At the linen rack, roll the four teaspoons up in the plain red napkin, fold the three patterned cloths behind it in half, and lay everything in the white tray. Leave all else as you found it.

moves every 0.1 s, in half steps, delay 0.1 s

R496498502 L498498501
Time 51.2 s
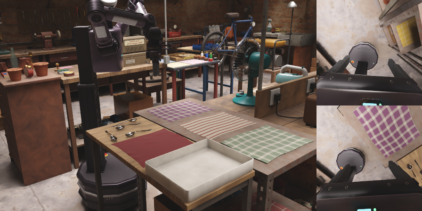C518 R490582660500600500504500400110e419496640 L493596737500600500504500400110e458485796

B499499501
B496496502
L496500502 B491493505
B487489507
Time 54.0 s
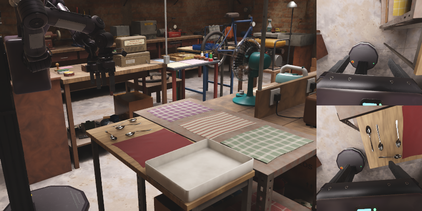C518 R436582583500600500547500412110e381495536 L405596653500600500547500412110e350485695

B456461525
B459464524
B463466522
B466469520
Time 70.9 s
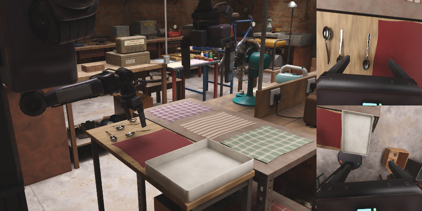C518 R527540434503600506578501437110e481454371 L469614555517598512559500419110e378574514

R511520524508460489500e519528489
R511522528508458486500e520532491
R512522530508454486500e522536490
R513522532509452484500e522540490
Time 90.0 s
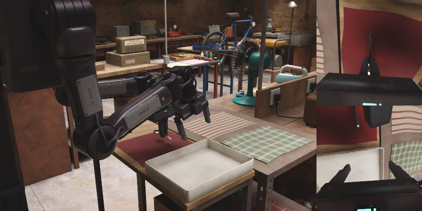C518 R529601495525595518577469556110e454574423 L499622532504600503422505438006e411567519

L499508498497504504500
L501508497497502504500
L499508498
L497508499499502503500
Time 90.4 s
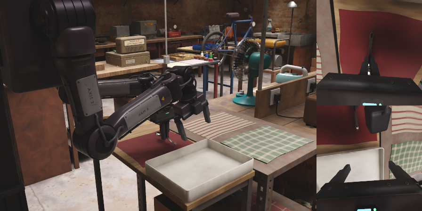C518 R529601495525595518577469556110e454574423 L500624531501600501420501440006e413566519

L498504501
L500500500
hold
hold
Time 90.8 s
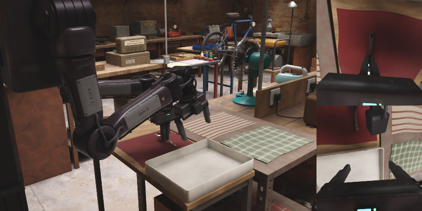C518 R529601495525595518577469556110e454574423 L500625531500600500419500441005e414565520

L495502503
L492508507
L490508508
L492506507
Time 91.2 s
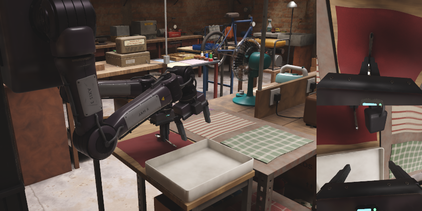C518 R529601495525595518577469556110e454574423 L500627532500600500419500441005e414565520

L494504506
L495502503500500500504
hold
L497498499500500500513
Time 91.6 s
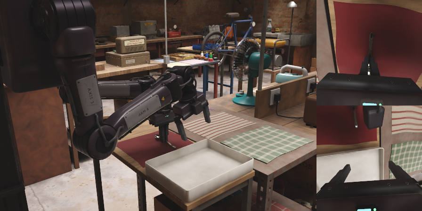C518 R529601495525595518577469556110e454574423 L499628533500600500419500441005e413566521

hold
hold
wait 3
L497488499499500498500
L497478499501500497503
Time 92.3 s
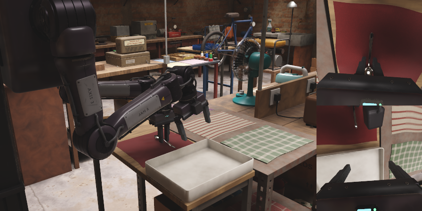C518 R529601495525595518577469556110e454574423 L499628533500600500419500441018e413566521

L496476500
L494478501501500497500
L494486501e505496504
L496494500502500499500e513492511
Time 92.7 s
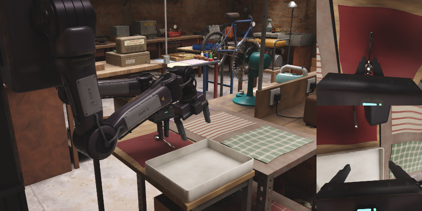C518 R529601495525595518577469556110e454574423 L498623533502600501419502441019e412566519

Le514492513
L496494500
L494486501501498497500
L493490499501500497500e507496505
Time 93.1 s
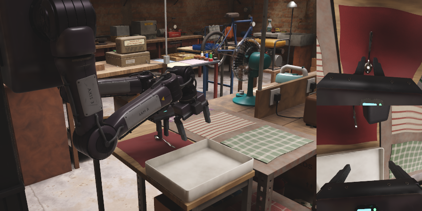C518 R529601495525595518577469557110e454574423 L498622533502600502419503441021e414565520

L495496498e517488514
Le519486517
Le519486517
L489496504
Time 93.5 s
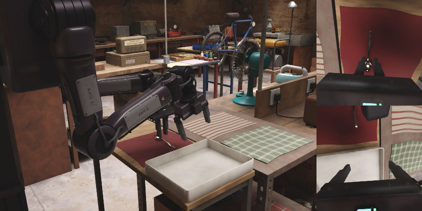C518 R529601495525595518577469556110e454574423 L498621533503600502419504441021e415564522

L478490505502500499503
L479492503
hold
L496498500
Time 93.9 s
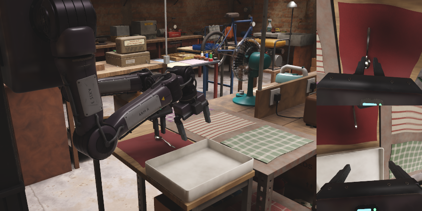C518 R529601495525595518577469556110e454574423 L495620534504600503419505441021e414565520

hold
hold
hold
hold
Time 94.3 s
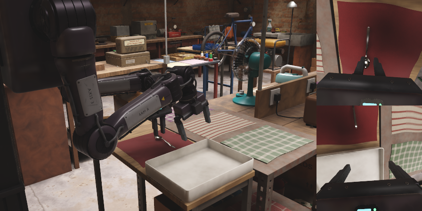C518 R529601495525595518577469556110e454574423 L494620534503600503419505441024e414565520

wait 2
L486494503503502494500e472512499
L474492507507502487500e447524499
L464492509508502486500e444524506
L460494511508502489500e448518510
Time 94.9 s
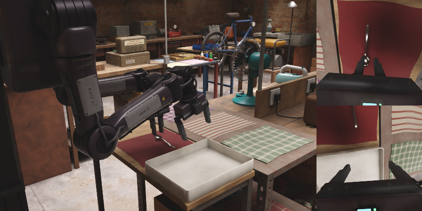C518 R529601495525595518577469556110e454574423 L492619535508600505419510442024e408568519

L455496513507502492500e444516506
L450498516507504492500e437514505
L442498518505504493500e434512504
L435498520506504494500e432508505
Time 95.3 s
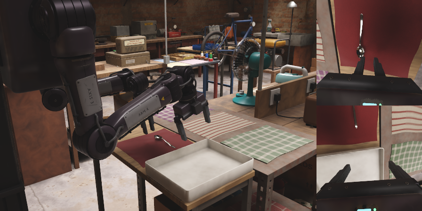C518 R529601495525595518577469557110e454574424 L482618538516598511419519445024e394572520

L434498521506506494500e429504503
L432500522504506495500e429502503
L435500520504504498500
L440500519502504499500
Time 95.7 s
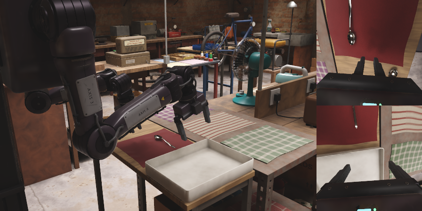C518 R529601495525595518577469557110e454574424 L468618542521597514418525449024e378574521

L446502518501504502500
L448502517498504505500e481502453
L449506519496504509500e503504423
L448508517494504510500e523502414
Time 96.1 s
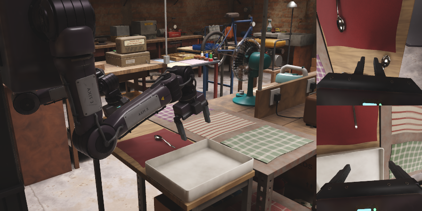C518 R529601496525595518577469557110e454574424 L456618547520597514416524452024e369573515

L451510515493504513500e537500422
L458512514493502513500e540496439
L469512510492502511500e535496465
L481510506496502509500e525498484
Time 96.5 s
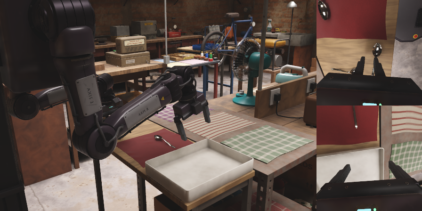C518 R529601495525595518577469556110e454574424 L445620550512599508413514453024e375573498

L490504503498500505500e503500496
Le483500502
L497498499e475498505
Le475500505
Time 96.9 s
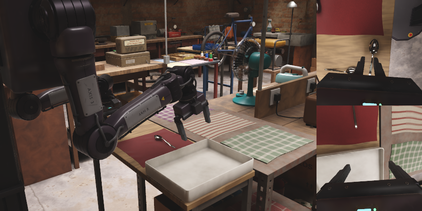C518 R529601495525595518577469557110e454574424 L443622551507600505412509453024e377573495

Le478498505
L499500498500500500500e482498505
L497506499497500504500e496500505
L496512500496500505500e509502504
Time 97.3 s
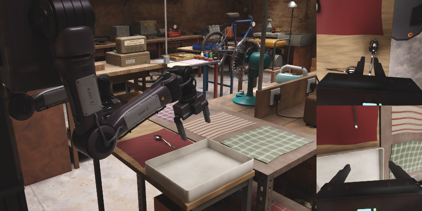C518 R529601495525595518577469557110e454574424 L443622551507600505412509453024e372572496

L496514500496500505500
L496514502497500506500
L496516502
L497516499497500504500
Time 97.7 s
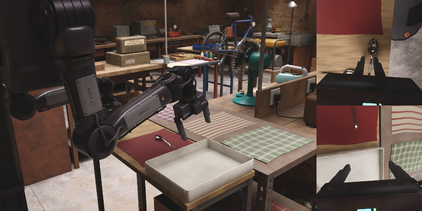C518 R529601495525595518577469556110e454574424 L442625551503600502412503453024e374573497

hold
hold
L496498497500500500495
L494500497500500500487
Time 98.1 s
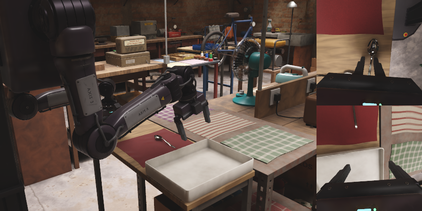C518 R529601495525595518577469557110e454574424 L442627552501600500412501453024e374573498

hold
L496498497
L497498499501500502497
hold
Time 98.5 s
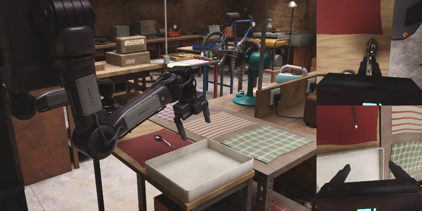C518 R529601495525595518577469557110e454574424 L441627551501600500412501453011e373573497

hold
hold
L499498498499500498493
hold
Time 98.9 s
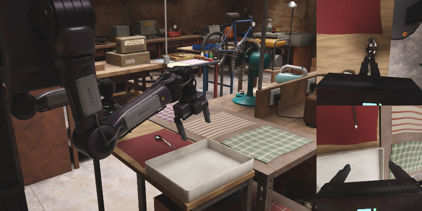C518 R529601495525595518577469557110e454574424 L441627551500600501412500453007e373573498

L497500499500500500500
L497500499
hold
hold
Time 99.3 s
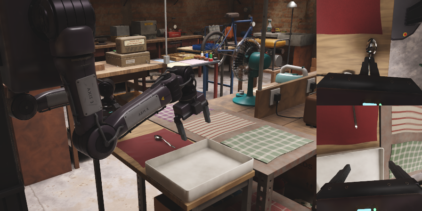C518 R529601495525595518577469556110e454574424 L441627551500600501412501453004e373573498

L499488498503500496500
L501478497505500493500
L503474496506498490500
L503476496506498490500
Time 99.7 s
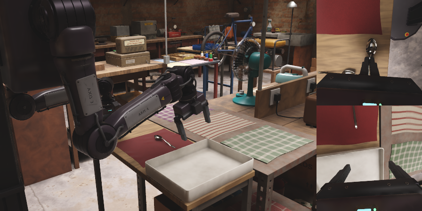C518 R529601495525595518577469557110e454574424 L441625551504600503412505453004e372573497

L504480498507498492500
L508484498505498493500
L515488494505498493500
L524490489505498493500
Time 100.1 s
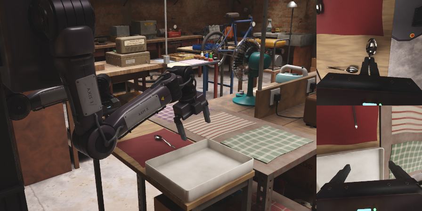C518 R529601495525595518577469557110e454574424 L443620551510599508413513452004e368572496

L534490483505496493500
L545490478502496492500
L555492472502496492500
L562492468503496494500
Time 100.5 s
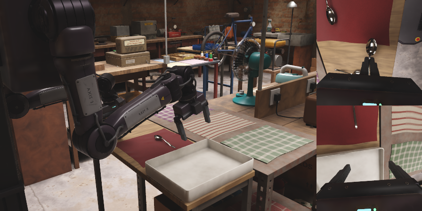C518 R529601495525595518577469557110e454574424 L452619547516598511416519450004e365572503

L562494468503496494500
L562496468
L559496470502498495500
L555496472
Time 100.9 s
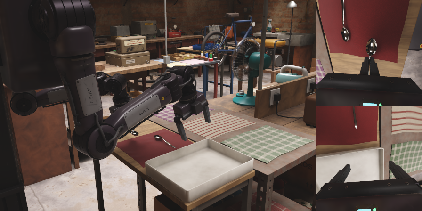C518 R529601495525595518577469556110e454574424 L466618540519597514418523448004e369573515

L550498475499496498500
L550498475498496501500
L551500476496496502500
L553502476495496503500
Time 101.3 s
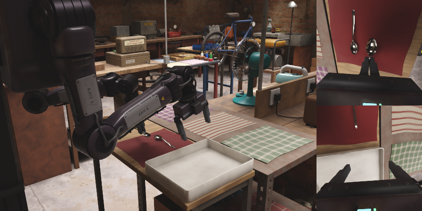C518 R529601495525595518577469556110e454574423 L478618535519597514419523446004e379574520

L551504476496498505500
L547504478496498505500
L542506481494498506500
L536506482494498506500
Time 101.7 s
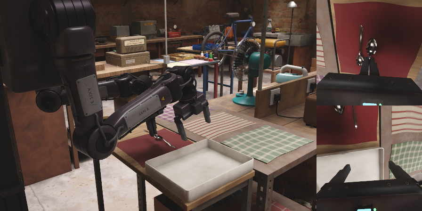C518 R529601495525595518577469556110e454574423 L490619530515598510420518443004e392573519

L527506487496498505500
L518506492496498505500
L511506494497500504500
L504506495497500504500
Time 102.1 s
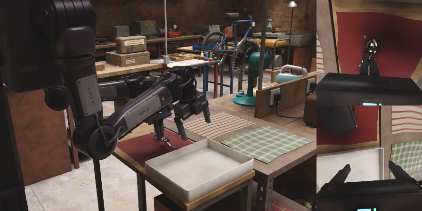C518 R529601495525595518577469556110e454574423 L496621528510599507420512441004e401571518

L502506499497500504500
L500506500497500504500
L499508498497500504500
L499508498
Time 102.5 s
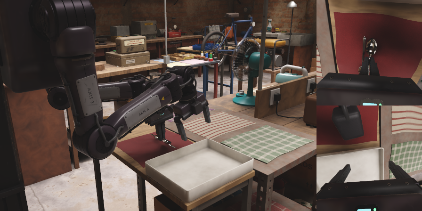C518 R529601495525595518577469556110e454574423 L496623527507600505420509441004e404570517

L500504500498500501500
L498500501
hold
hold
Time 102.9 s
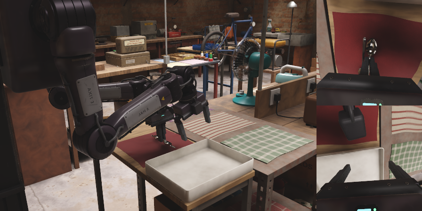C518 R529601495525595518577469556110e454574423 L497624527506600504419507441004e405569517

L497504499499500503500
L497510499497500504500
L498510501497500504500
L498508501499500503510
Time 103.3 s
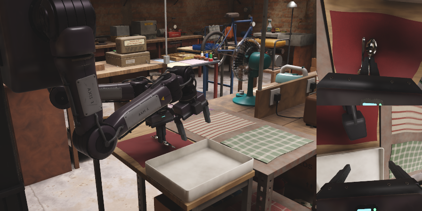C518 R529601495525595518577469556110e454574423 L497626527504600503419505441004e406569517

L497504499498500501504
L497500499500500500509
hold
hold
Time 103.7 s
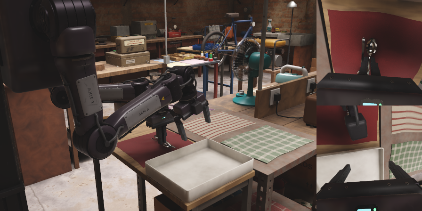C518 R529601495525595518577469556110e454574423 L497627527503600503419504441014e407569517

hold
hold
hold
L497488499501500497500
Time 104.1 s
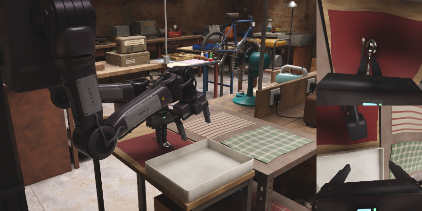C518 R529601495525595518577469556110e454574423 L497627527503600503419504441013e407569517

L496478500503498494500
L494476501505496493500
L495478503505496493500
L495480503503494494500
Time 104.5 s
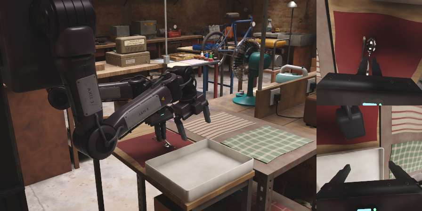C518 R529601495525595518577469556110e454574423 L496623527507600506421509440013e404570517

L493484504502494495500
L490488508502492495500
L488490511503488494503
L484490516503484494500
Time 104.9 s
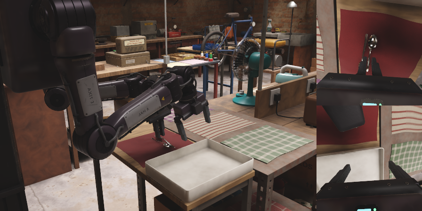C518 R529601495525595518577469556110e454574423 L495619529511599508425514435013e401571518

L478490521501478493505
L474492528500474491500
L472494532498472492500
L469492535498472492500
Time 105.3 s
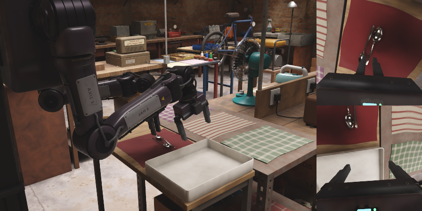C518 R529601495525595518577469556110e454574423 L490618534515598511438518424018e394572519

L467494536498470492504
L466494537498468492500
L465494540496466493500
L467496539496466493500
